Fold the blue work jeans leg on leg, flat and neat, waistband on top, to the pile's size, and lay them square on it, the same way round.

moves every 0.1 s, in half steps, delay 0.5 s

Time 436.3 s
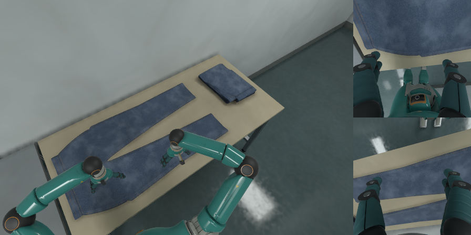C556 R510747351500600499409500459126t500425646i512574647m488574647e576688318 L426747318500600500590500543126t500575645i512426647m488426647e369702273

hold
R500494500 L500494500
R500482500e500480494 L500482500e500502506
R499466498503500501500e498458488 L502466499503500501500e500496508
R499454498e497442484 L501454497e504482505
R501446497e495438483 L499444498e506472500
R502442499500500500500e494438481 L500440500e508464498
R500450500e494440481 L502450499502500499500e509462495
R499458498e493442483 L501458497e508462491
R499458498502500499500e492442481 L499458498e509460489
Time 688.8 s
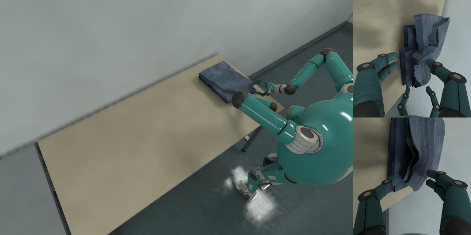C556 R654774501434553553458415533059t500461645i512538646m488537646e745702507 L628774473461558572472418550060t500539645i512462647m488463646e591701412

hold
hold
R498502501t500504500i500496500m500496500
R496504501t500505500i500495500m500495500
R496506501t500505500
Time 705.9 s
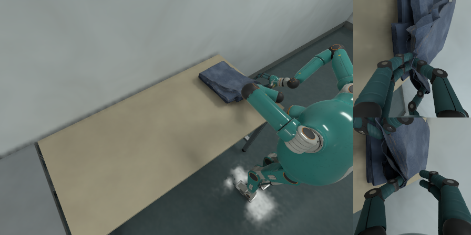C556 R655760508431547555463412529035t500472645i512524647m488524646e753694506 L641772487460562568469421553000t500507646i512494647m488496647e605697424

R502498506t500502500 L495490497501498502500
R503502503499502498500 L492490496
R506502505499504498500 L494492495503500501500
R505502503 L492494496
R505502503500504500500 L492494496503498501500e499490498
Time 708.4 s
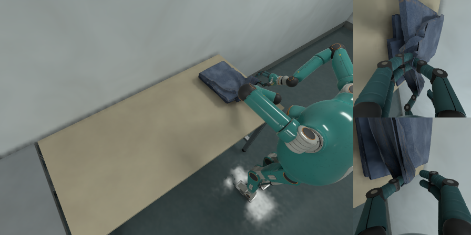C556 R658761513438550561465413535030t500476646i512523647m488523646e753694506 L632766482457558569469418549000t500507646i512494647m488496647e598693418

hold
Rt500501500
Rt500504500i500496500m500496500
R500502500i500495500
R499506496t500504500i500495500m500496500
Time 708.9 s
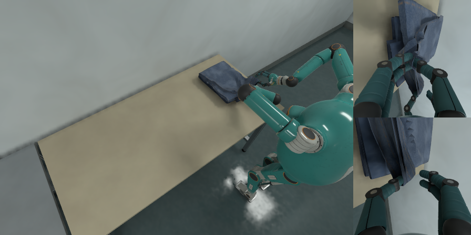C556 R659761513439550561465414536031t500475645i512523647m488523646e753693506 L631766482456557569469418548000t500507646i512494647m488496647e598693418

R496508495t500504500i500495500m500496500
R494508495t500504500i500495500m500496500
R492506496t500505500i500495500m500496500
R491506499t500505500i500495500m500496500
R494506500t500505500i500495500m500496500
R496506501t500505500i500495500m500496500
R497506503t500505500i500494500m500495500
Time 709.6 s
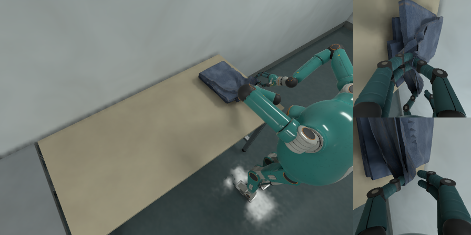C556 R658763513439550562465414536020t500480645i512517647m488518646e751695506 L631766481456557569469418548000t500507646i512494647m488496647e598693418

R499506503t500505500i500494500m500495500e494498500
R499506503t500505500i500494500m500495500
R498504501t500505500i500494500m500495500 L500500500
R500502500t500506500i500494499m500495500
Rt500507499i500494499m500495500
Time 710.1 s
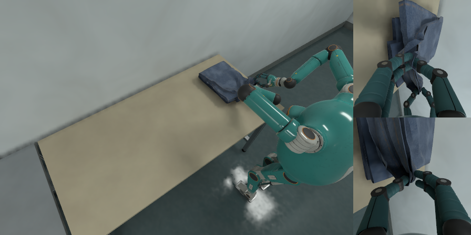C556 R657764513439550562465414536007t500487646i512510647m488512646e750696506 L631766481456557569469418548000t500507646i512494647m488496647e598693418

Rt500502499m500494500
Ri500496498m500493499
Rt500510496i500491496m500493497
Rt500523489i500483491m500486492
Rt500533481i500476486m500478487
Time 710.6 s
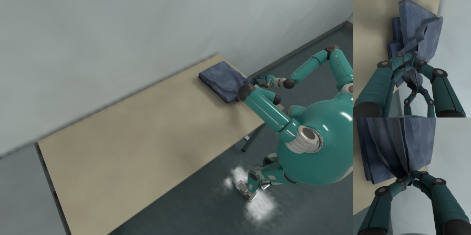C556 R656765513439550561465414536000t500490647i512506648m488508647e749696507 L631766481456557569469418548000t500507646i512494647m488496647e598693418

Rt500534478i500473484m500475485
hold
hold
R502502499m500476486
R504502499
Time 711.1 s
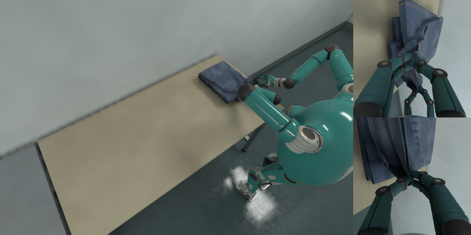C556 R656765513439550561465414536000t500492646i512504647m488505647e749696507 L631766481456557569469418548000t500507646i512494647m488496647e598693418

R507504496500502500500 L500502500
R508504493
R508506491 L499502498
R510506493500502500500 L499502498
R510508491 L499504498
R510506491
R510506493500502500500 L500502500
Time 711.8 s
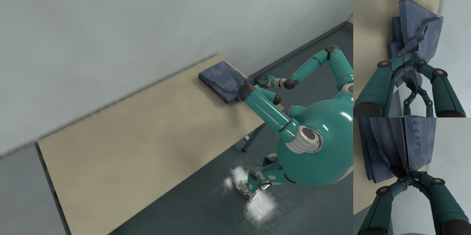C556 R658766512440550562465414536000t500492646i512504647m488505647e749697507 L631766482456557569469418548000t500507646i512494647m488496647e598694418

R510506493 L500502500
R510508491
R512508490500502500500 L499502498
R510506493 L499502498
R508504493 L499502498
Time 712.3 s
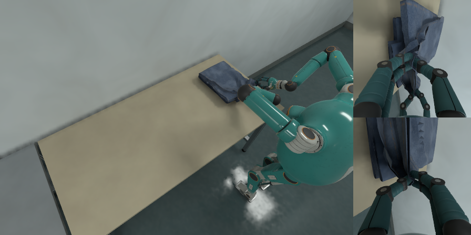C556 R660768510441550563466413537000t500492646i512504647m488505647e750699507 L631767481456557569469418548000t500507646i512494647m488496647e598694418

R507504496
R506504498 L497502499
R504502499
Re494496500
Le503494501
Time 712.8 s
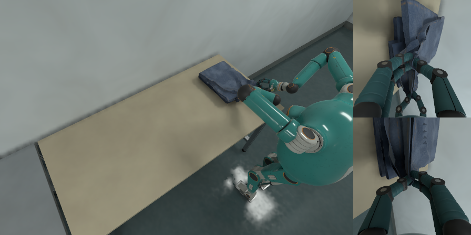C556 R663769507441550563466413537000t500492646i512504647m488505647e750701507 L631768481456557569469418548000t500507646i512494647m488496647e598695418

hold
hold
hold
hold
R501502502 L497502499
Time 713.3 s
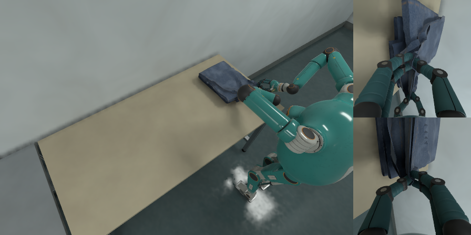C556 R663770507441550563466413537000t500492646i512504647m488505647e749701507 L631768481456557569469418548000t500507646i512494647m488496647e598695419

R503506501499502498500
R503510501 L497504499
R501510502499500496500 L497506499
R501512502497500497500 L497508499
R501514502497500497500 L497508499
R501514504497500497500 L497508499
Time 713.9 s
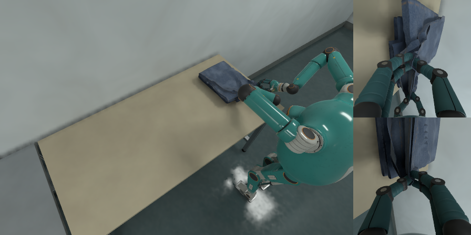C556 R663770507441550563466414537000t500492646i512504647m488505647e749701507 L631768481456557569469418548000t500507646i512494647m488496647e598694419

R501512504497500497500 L498508501
R501512504497500497500 L498508501
R501514502497500497500 L497508499
R501510502 L497506499
R503506501 L497504499
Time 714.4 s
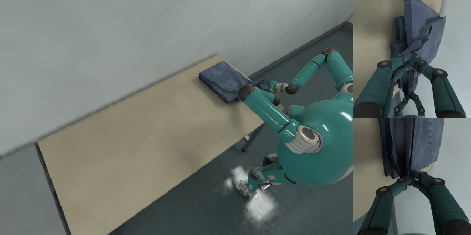C556 R663773507443553563464415539000t500492646i512504647m488505647e748702507 L631770481456557569469418548000t500507646i512494647m488496647e599696419

L497502499
L497502499
R501502504
hold
Rt500532479i500475485m500477486 Lt500468479m500524486
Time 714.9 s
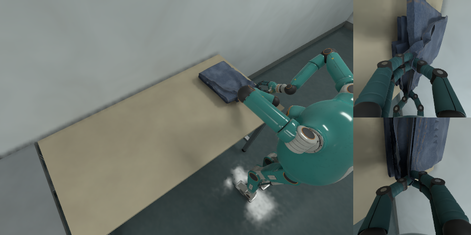C556 R663776507444555561463417541000t500492646i512504647m488505647e748703507 L631772481456557569469418548000t500507646i512494647m488496647e599697419

R501500504t500519488i500488492m500489493 L496498499t500481488i500513492m500511493
R501498504t500491498i500514499m500514499 L496496501t500509498i500488499m500486500
R499496504t500474499i500529499m500526500 L496496501t500529499i500477500m500474500
R499494504t500469500i500529500m500533500 L496496501t500533500i500469500m500466500
R497494503t500469500i500527500 L499494503t500527500i500474500m500473500
R498494501t500484500i500514500m500513500 L501494502t500511499i500486499m500486499
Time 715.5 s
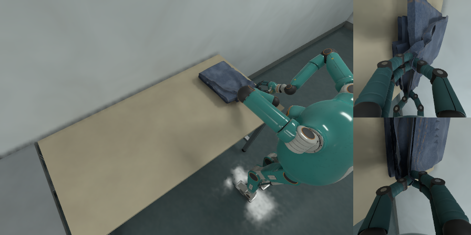C556 R663776507444555561463417541000t500492646i512505647m488506646e748703507 L631772481456557569469418548000t500507646i512493647m488495647e599698419

R501496497t500491500i500506500 L502496499t500503500m500496500
R503496495t500496500 L503498497i500499500
R503496495 L505500496
R504496492t500498500 L506500494
R505498490t500499500 L506500492
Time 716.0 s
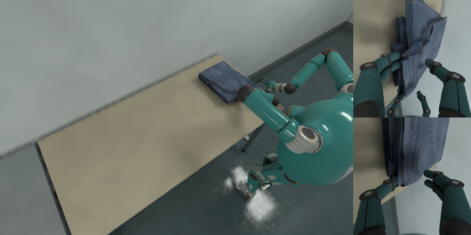C556 R662775508444555561463417541061t500459645i512537647m488538646e748702507 L630771482456557569469418548060t500540645i512463647m488462647e598697419

R507498489t500501500 L508500491
R507496489e498492501 L508502491
R507496489t500503500 L508502491e506498505
R507498489t500503500 L508502491e506496505
R507498489 L508502491
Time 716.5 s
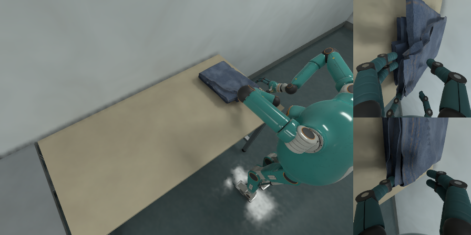C556 R663774506444555561463417541064t500457645i512538647m488539647e749702507 L632771480456557569469418548061t500540645i512462646m488462647e599697419

R507498489 L507502489
R505498490 L507502489
R504496492 L506500492
R505496494 L505500494
R505496494 L505500496
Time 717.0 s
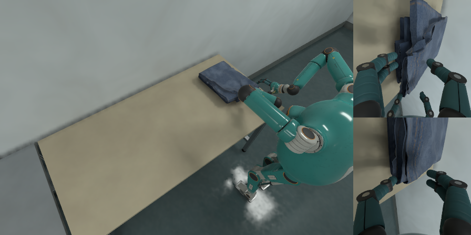C556 R665773503444555561462417541061t500460645i512538647m488539647e749701507 L634771478456557569469418548061t500540645i512462646m488462647e600697420

R505496494 L505498496
L503498497
R501500497 L501500497
hold
hold
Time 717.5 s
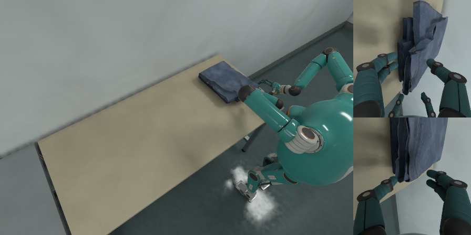C556 R667772501444555561462417541061t500460645i512538647m488539647e749701507 L635771476456557569469418548061t500540645i512462646m488462647e600698420

hold
R502496499497500499500 L500494500499500498500t500492500i500508500m500509500
R503490497497500497500 L500490500497500497500t500488500i500512500m500512500
R505482496497500497500 L497484499495500497500t500488500i500512500m500512500
R507480496494502495500 L496480499492498496500t500488500i500512500m500513500
R510474497494502494500 L496476499492498494500t500488500i500512500m500513500
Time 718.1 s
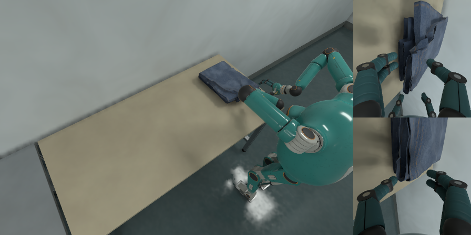C556 R667772500444555561463417541061t500460645i512538647m488539647e749701507 L636771475456557569469418548061t500540645i512462646m488462647e600698421

R510470497494502494500 L496472499492498494500t500488500i500512500m500513500
R510466497492502494500e511458495 L496468499489498493500t500489500i500511500m500506500e491462486
R508464500491502492500 L496468499487498491500t500495500i500505500m500506500
R509464501491502490500 L494470500487498491500m500502500
R507466502489502491500 L491474499487498491500t500495498i500504499m500507498
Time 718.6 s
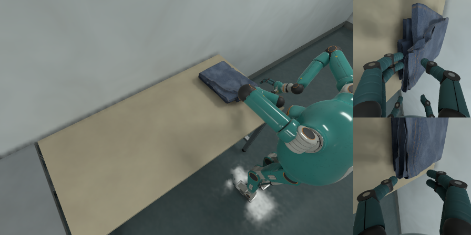C556 R669766499447561559459421545061t500460645i512538647m488539647e752696506 L635766475457563565465422553024t500521646i512479647m488481647e598693418

R504466507489504491500 L491478499484498490500t500498500i500503500m500502500
R504466511489504491500 L490480501484498488500t500495498i500504498m500504498
R500468513489502491500 L487482506484498488500t500501500i500501500m500499500
R498468515489502491500 L486484509484500488500t500501500m500499500
R498468520489502491500 L483486512482500489500t500502501i500499501
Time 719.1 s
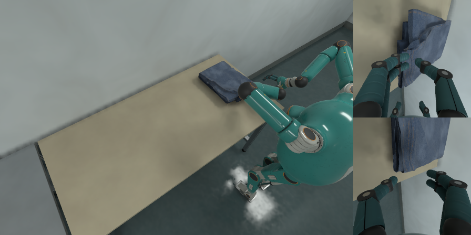C556 R672758499453569555455428552061t500460645i512538647m488539647e756685504 L634759474461572557459431560010t500514645i512486647m488488647e595685414

R496468522489502491500 L479486515481498487500
R493470523489502491500e501472489 L476486518483498486500
R489472526489502491500e497472490 L475488520484500488500
R489472531489502491500 L472490523484500488500
R488472535489502491500 L470490526483498486500
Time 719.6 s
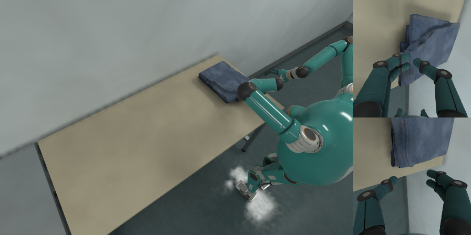C556 R672750503461578548451438561061t500460645i512538647m488539647e760676501 L631754476469584544452447569006t500512645i512489646m488489646e592680409

R484474536489502491500 L467492529484498488500
R484476536489502491500 L465494530484498488500
R484478536491502492500 L469496528484500490500
R485480534492502494500 L472496525487500491500
R486486529494502494500 L477498522489498493500
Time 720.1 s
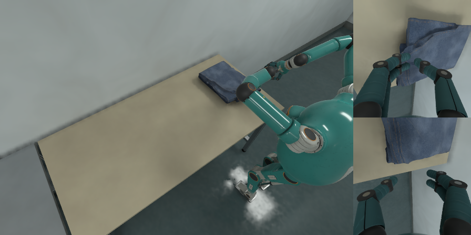C556 R670742510469586540447449568061t500460645i512538647m488539647e760670499 L624751481480594529445465576006t500512645i512489647m488489646e590680407

R489490524494502495500 L480500517492498494500
R491492519497502497500 L483500514494500495500
R494494514497500499500 L488500510495500497500
R496496508 L494500506
L499500503
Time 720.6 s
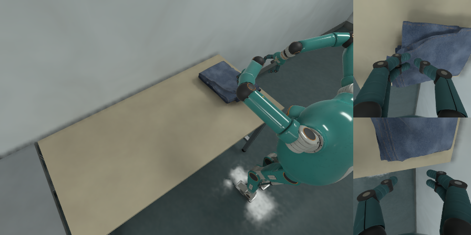C556 R666736520476592532445460574061t500460645i512538647m488539647e755669499 L616750488490598514441482579006t500512645i512489647m488489646e593684411

L500500500500500500500
hold
hold
L500504500
L499510498
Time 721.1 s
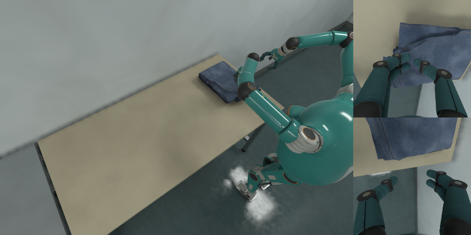C556 R665735522477593530445462574061t500460645i512538647m488539647e752669500 L614750490492599511441486580006t500512645i512489647m488489646e594685413

L497516499
L496520499
L497526499
L497532499
L497532499
L497532499
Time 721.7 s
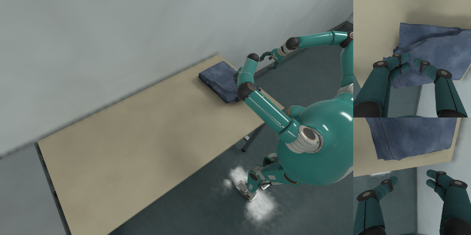C556 R665735522477593530445462574061t500460645i512538647m488539647e752669500 L613752490492599511441486580006t500512645i512489647m488489646e594686413

L499534498e501510502
L500534500
L501532502
L500534500
R500500500 L502534499
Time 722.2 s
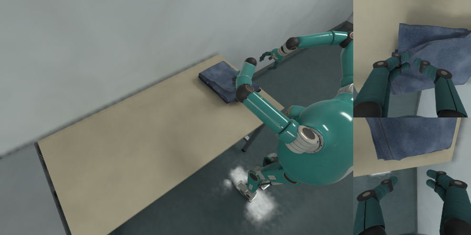C556 R665735522477593530445462574061t500460645i512538647m488539647e753669500 L613760490492599511441486580006t500512645i512489647m488489646e593691414

L503532501
L503534503
L505534503
L505528503
L504524501m500499501
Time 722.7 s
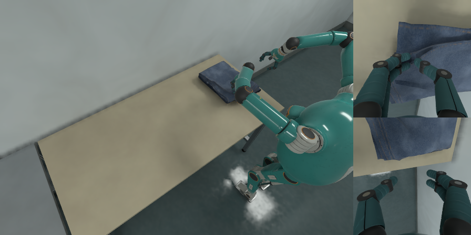C556 R665735522477593530445462574061t500460645i512538647m488539647e752669500 L613769490491599511441486579006t500512645i512489647m488489646e594695415

L504520501
L503518501m500498502
L503516501m500496502
L503516501i500498501
Lm500495503
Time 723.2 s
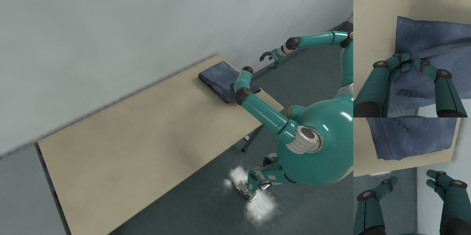C556 R665735522477593530445462574061t500460645i512538647m488539647e753669500 L614777490491599512441485579005t500513645i512490646m488491645e595699416

Li500497501m500494503
Li500497502m500494504
L501514502i500496502m500493504
L501510502m500492504
L500504500500502500500t500499501
L498494501503504501500m500492505
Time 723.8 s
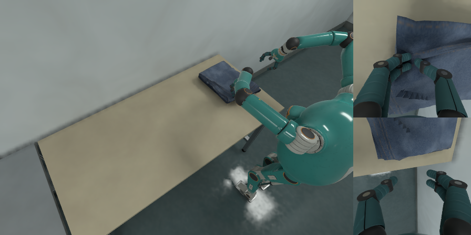C556 R665735522477593530445462574061t500460645i512538647m488539647e752669500 L614777490491599512441485579005t500513645i512490646m488491645e595699416

L496482501503506503500i500496501m500492504
L496474499503506503500m500492503
L495468497503506503500i500500499m500494502
L493464498505508503500t500501499i500502499
L493466498505508503500m500501499
L491468499505506503500i500502500m500505497
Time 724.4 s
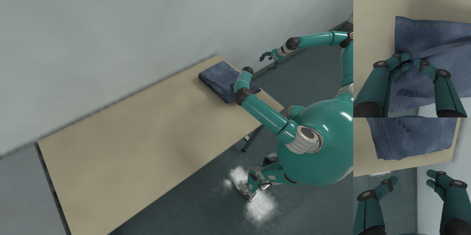C556 R665735522477593530445462574061t500460645i512538647m488539647e753669500 L613775491491599513443484581007t500511646i512487647m488488648e594698415

L494468500503506503500m500506497
L494468500503506503500
L496472499503506501500
L495478497503504501500
L496486499503504501500
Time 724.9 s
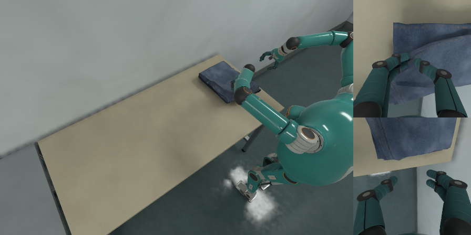C556 R665735522477593530445462574061t500460645i512538647m488539647e753669500 L612766490489598518449479583009t500512645i512488647m488485649e591692412

L498494501
hold
hold
B501500500
B510500500
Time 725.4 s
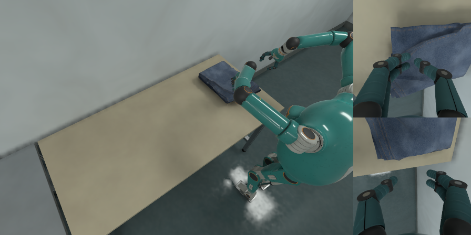C556 R665735522477593530445462574061t500460645i512538647m488539647e753669500 L610759490488597522454475585007t500513645i512489647m488488647e590689409

B524501501
B535502501
B536502501
B527501500
hold
hold
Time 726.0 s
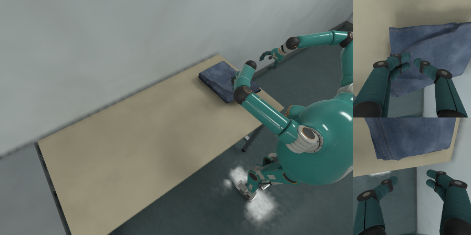C556 R663734525477592531445461574061t500460645i512538647m488539647e750669503 L608758493488597522454475585007t500513645i512489647m488488647e587688413

hold
hold
hold
hold
hold
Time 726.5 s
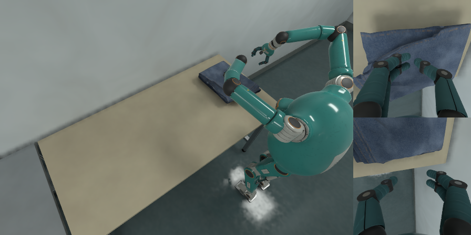C556 R654735535477593530445462574061t500460645i512538647m488539647e742669512 L600759502488597522454475585007t500513645i512489647m488488647e580689422

hold
hold
hold
R497502503t500506500i500494500m500494500 L496498501502502499500t500506500i500494500m500494500
R492502502503500501500t500512500i500488500m500488500 L496494499503504501500t500514500i500485500m500486500
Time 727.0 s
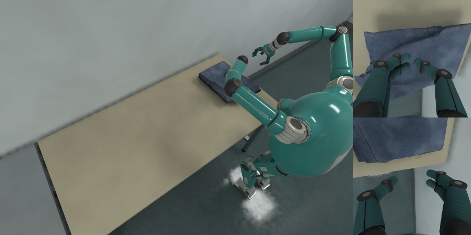C556 R655735534477593530445462574061t500460645i512538647m488539647e743669512 L600759502488597522454475585007t500513645i512489647m488488647e580689421

R489502504503500503500t500512500i500488500m500488500 L491494499504508501500t500518500i500481500m500482500
R485506507503500503500t500512500i500488500m500488500 L489494497506510500500
R482508510505500503500t500511500i500488500m500488500 L485494498507512502500i500492500
R480510510505500503500t500511500i500488500m500488500 L483492499507514502500
R478510511506500505500t500511500i500489500m500488500 L480492498509516501500
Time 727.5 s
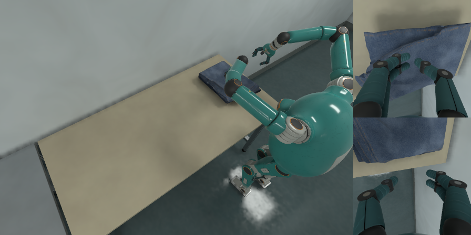C556 R654735535477592531445461574052t500465645i512534647m488534647e742669512 L600758502488597523455474586016t500518645i512484647m488484647e580688421

R474512510506500506500t500507498i500494498m500494498 L480492498511516503500m500499500
R471514513508500506500t500502500i500497500m500497500 L479492498511518503500
R469514514508500506500t500504499i500496499m500496499 L477494499511520503500
R471516513508500506500t500513495i500489496m500489496 L477496499511522503500
R471516513508502506500t500501500i500498500m500498500 L479496498513522502500
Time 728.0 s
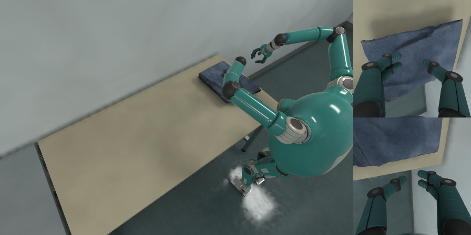C556 R649737537474590534446457572017t500482645i512516647m488517647e738671513 L596756502490595530466468589044t500531645i512470647m488470647e575688415

R471516513508500506500t500508497i500493498m500493498 L479496500513520502500
R471518513508500506500t500494503i500505502m500505502 L479498500513520502500
R471520513508500506500i500504502m500504502e477508501 L479500500511520503500
R471518513508500506500t500494503i500505502m500505502 L480500502511520503500
R473516513508500506500 L480500504513520502500
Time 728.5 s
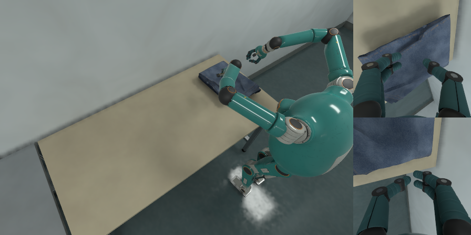C556 R641741541469586541449449569000t500493642i512507644m488507644e732674514 L590755502495590542484457589045t500531645i512470647m488470647e570689407

R473520513506500505500 L480500504513520500500
R473520513506500505500 L482502503513522500500
R472520511506500505500 L482504503514524498500
R472522511506500505500 L482510503513522496500
R473522513506500505500 L483510505513522496500
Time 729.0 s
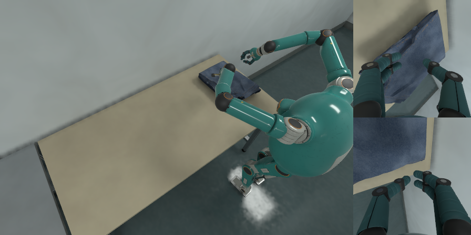C556 R633746545465581547452441565007t500487645i512511647m488511647e725677515 L584754503502585553502447585045t500531645i512470647m488470647e566693400

R474522512506500505500 L483514505513522496500
R474522510506500505500 L483516505515522495500
R476524510506500505500 L485520505513522496500
R476522510506500505500 L485520505513520496500
R480520508e477512494 L489518505511518496500
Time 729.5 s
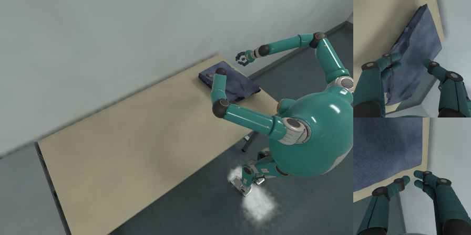C556 R624752549461576552454435561007t500487645i512511647m488512647e719682515 L580756504518577561519436574045t500531645i512470647m488470647e564700395

R483518507503500503500 L491518505510516497500
R485512507 L491514505508514498500
R489516504503500501500 L495516504506512498500
R489510505 L495508504506508500500
R492508502503500501500 L497506503504506501500
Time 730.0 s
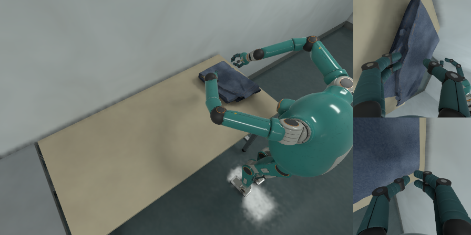C556 R618758551459573555456432559007t500487645i512511647m488512647e712688514 L576760505532569565529428563045t500531645i512470647m488470647e564711394

L498504501502504499500
hold
hold
hold
hold
